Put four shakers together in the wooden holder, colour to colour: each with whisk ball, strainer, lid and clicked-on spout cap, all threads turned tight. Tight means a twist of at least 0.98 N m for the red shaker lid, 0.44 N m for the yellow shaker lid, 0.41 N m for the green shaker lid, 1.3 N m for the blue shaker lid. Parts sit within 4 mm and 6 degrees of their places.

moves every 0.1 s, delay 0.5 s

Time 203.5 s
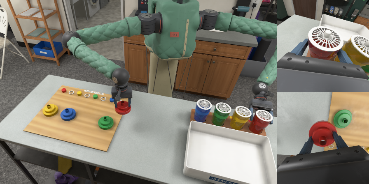C543 R488709445500600500400500492065e399653536 L680721427476534409403500525092e764655571

R553490497500494500500
R553492497500494500500
R551493497500494500500
R553492497500494499500e541498461
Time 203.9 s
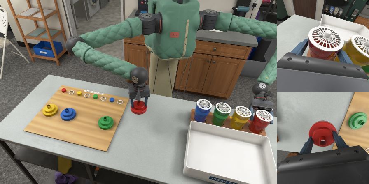C543 R511706443500600500402500483065e410653520 L680721427476534409403500525092e764655571

R551492497500494499500
R551491497499494500500
R551491497499494500500
R552492497500494500500
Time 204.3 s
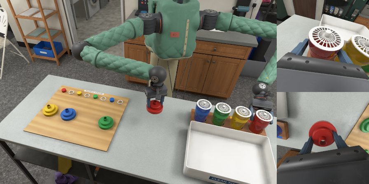C543 R534703441500600500404500473065e424652504 L681721427476534409403500525092e764655572

R550492496500494500500
R552492496500494499500e548497473
R551492497499494499500
R551491497499494499500
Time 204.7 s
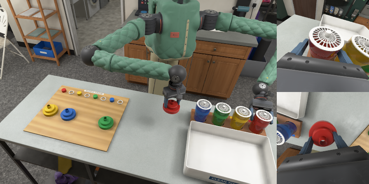C543 R557699439500600500406500465065e441651489 L681720427476534409403500525092e764654572

R550491497500494500500
R550492497500494500500
R550492497499494499500
R551491497499494499500
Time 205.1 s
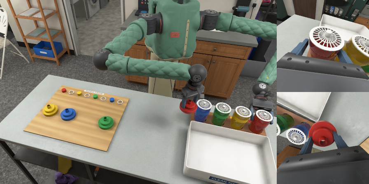C543 R580697437500600500410500456065e460649478 L681721427476534409403500525092e764654572

R551491497500494500500
R550492497500494500500e556497490
R550492497500494499500e558494492
R550492497499494499500e556496495
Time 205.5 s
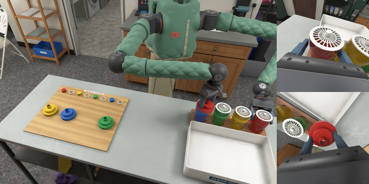C543 R603694435500600500414500448065e481648470 L681721427476534409403500525092e764654572

R550492497499494499500e557501497
R551491496499494500500
R551491496499494500500
R549494497499494500500
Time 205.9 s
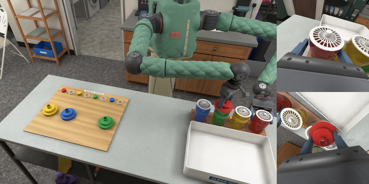C543 R626691433500600501420500441065e504645466 L681721427476534409403500525092e764654572

R549495497500494499500
R550498497500494499500
R549503497499495499500
R543510498499497500500
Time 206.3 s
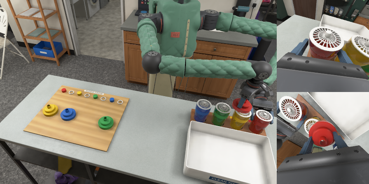C543 R649688431499600500425500433065e527643466 L681721427476534409403500525092e764654572

R533517498
R520519498
R508517499
R500511500
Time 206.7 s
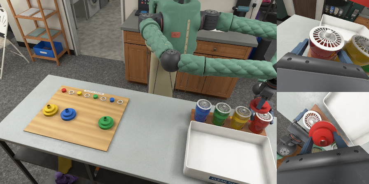C543 R672688429500600500431500427065e551642469 L681721427476534409403500525092e764654571

hold
R499499502
hold
hold
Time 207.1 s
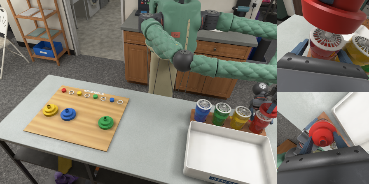C543 R683696428499600500432500427065e562645473 L681721427476534409403500525092e764654571

hold
hold
L497498501
L496497501
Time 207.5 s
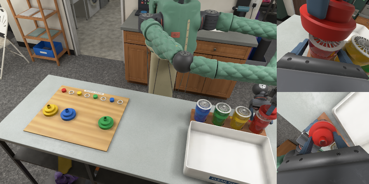C543 R683697428500600500432500427065e563646473 L681720427476534409403500525092e764654571

hold
hold
hold
hold
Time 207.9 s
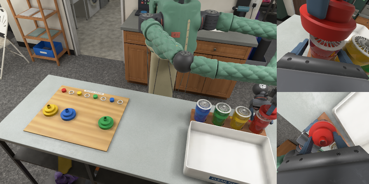C543 R683697428500600500432500427065e563646473 L681721427476534409403500525092e764654571

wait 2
R494499504
R491500507
R493505505
R497510503
R499512502
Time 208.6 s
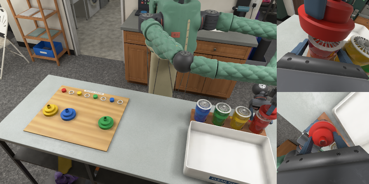C543 R683697428500600500432500427065e563646473 L680720427476534409403500525092e763654571

R500510501
R499509501
R499508501 L499498501
R499507501
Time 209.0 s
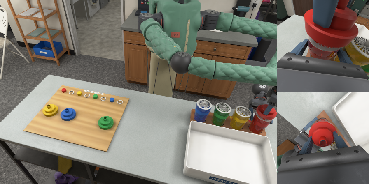C543 R680700430500600500432500427065e560648472 L680720427476534409403500525092e763654571

R499508502
R499508501
R499508501
hold
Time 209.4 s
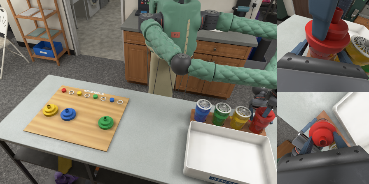C543 R681704429499600499432498427065e560649472 L680720427476534409403500525092e763654571

hold
hold
R499499503
R499493503
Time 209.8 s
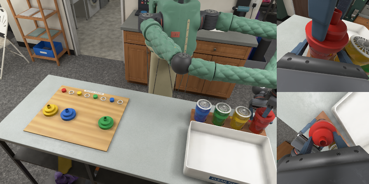C543 R681704429498600497432497427065e561649472 L680720427476534409403500525092e763654571

R498492501
R497494501
R497498502
R498501502
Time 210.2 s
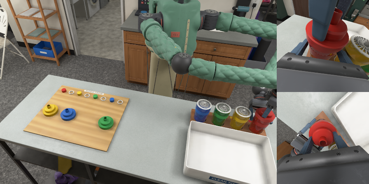C543 R681704429498600498432497427065e561649472 L680721427476534409403500525092e763654571

R498504501
R499505501
R499505500
R499504501
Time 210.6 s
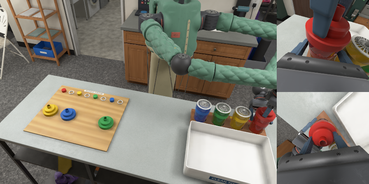C543 R680703429500600500432500427065e560649471 L680720427476534409403500525092e764654571

R498502501
hold
hold
hold
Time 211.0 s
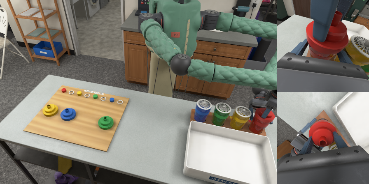C543 R680706429500600500432500427065e560651472 L680720427476534409403500525092e763654571

hold
R499499502500499500512
hold
R499499502500500500500
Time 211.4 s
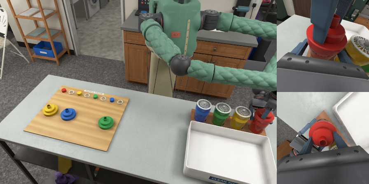C543 R680706429500600500432500427065e560651471 L680720427476534409403500525092e763654571

hold
hold
R498498501500500500460
R498498501500500500460
R498498501500500500460
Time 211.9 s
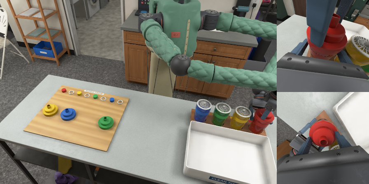C543 R681707429500600500432500426077e560651471 L680720427476534409403500525092e763654571

R499498501500500500460
R499499501500500500490
R499503501500500500490
R498507501499504500490
R499507501499522500500
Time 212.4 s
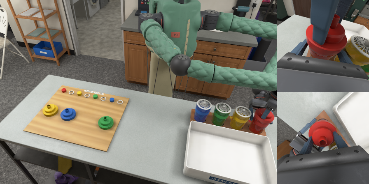C543 R680706429500600500432500426065e560651471 L680720427476534409403500525092e764654571

R499508501500541500500
R499508501500550500500
R499508501500553500500
R499508501500554501500
R499508501500554501500
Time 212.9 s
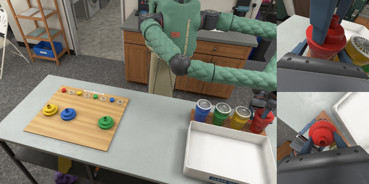C543 R680707429500600500423500437065e560651472 L680720427476534409403500525092e763654571

R498508502500553500500
R498508502500553500500
R499508501500554501500
R499508502501553501500
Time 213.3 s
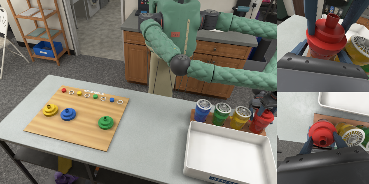C543 R680707429500600500400500508065e560652472 L680720427476534409403500525092e763654571

R498508502500553500500
R498508502500552500500
R498508502501553500500
R499508502501554500500e511512504
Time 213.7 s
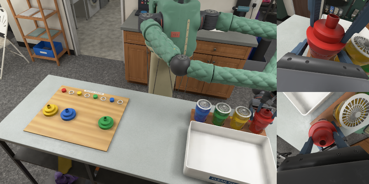C543 R681707429500600500436500577065e560652472 L680720427476534409403500525092e763654571

R499508502501553500500e512514504
R499508502501552500500
R498508502501553499500
R499508502501554499500
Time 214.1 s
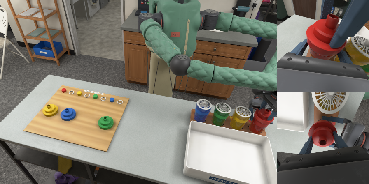C543 R680707429500600499509501600065e560652472 L680720427476534409403500525092e763654571

R499508502501554499500
R499508503500554499500
R499508502500552499500
R499508502500552499500
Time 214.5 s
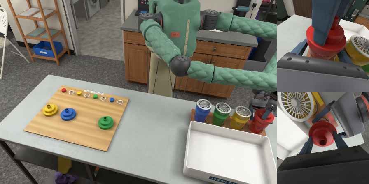C543 R680707429500600499577501563065e560653472 L680720427476534409403500525092e763654571

R499508502500553499500
R499508502500553499500
R499508502500552499500
R499507502500550499500
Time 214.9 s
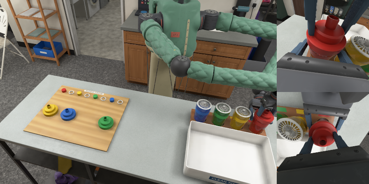C543 R680707429499600500599501489065e561654472 L680720427476534409403500525092e763654571

R499503502500531499500
R499499502499511499512
R499498502
hold
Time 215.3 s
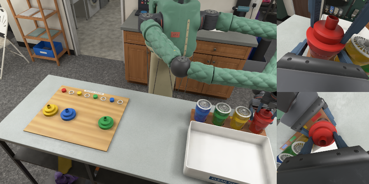C543 R680707429499600500562501422065e561655472 L680720427476534409403500525092e763654571

hold
R498497502500497500500
R499497501500478500500
R499498501500458500500
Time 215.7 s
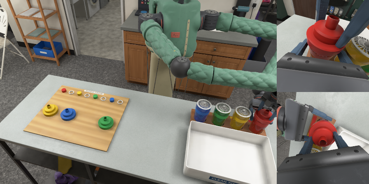C543 R680707429500600500539500408077e560655472 L681721427476534409403500525092e763654571

R499498501500448500500
R499498501500447500500
R498498501500448500500
R498497502500447500500
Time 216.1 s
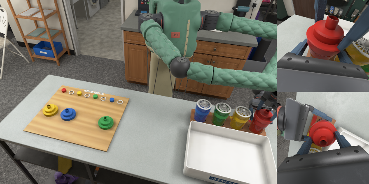C543 R680707429500600500551500414077e560654472 L680720427476534409403500525092e764654571

R498497501500447500500
R499498501500447500500
R499498501500447500500
R499498501500447500500
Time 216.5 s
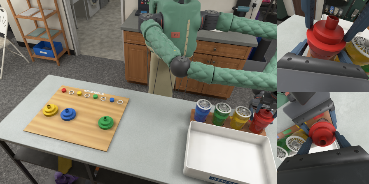C543 R680707429500600500597500475077e560653472 L680720427476534409403500525092e764654571

R498498501500448500500
R498498501500448500500e511508504
R499498501500447500500
R499499502501447500500
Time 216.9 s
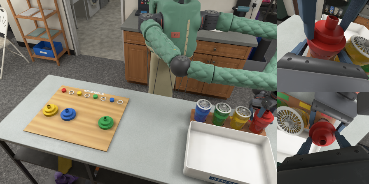C543 R680707429500600500585501553077e560652472 L680720427476534409403500525092e764654571

R499499502500448500500
R498499501500447499500
R498498501500447500500
R498498501500448500500
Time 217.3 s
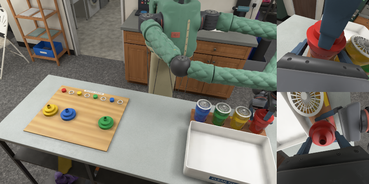C543 R680707429500600500521500598077e560653472 L680720427476534409403500525092e764654571

R499498501500447500500
R499498501500448500500
R499498501500446500500
R499498501500447500500
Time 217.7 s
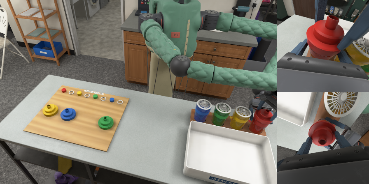C543 R680707429500600500445500584077e560652471 L680720427476534409403500525092e764654571

R498498501500447500500
R498499502500447500500
R499499501500448500500
R499499501500451500500
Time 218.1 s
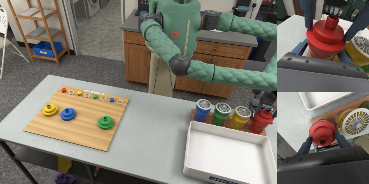C543 R680707429500600500402500519077e560651471 L680720427476534409403500525092e764654571

R499499501500469500500
R498500501500489500500
R498500501
hold
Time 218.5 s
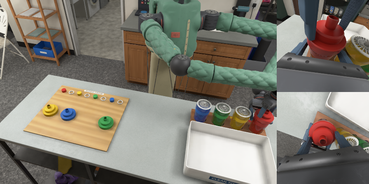C543 R680707429500600500418500443077e559651471 L680720427476534409403500525092e764654571

R499498502500500500460
R499498502500500500460
R499498501500500500460
R498498501500500500460
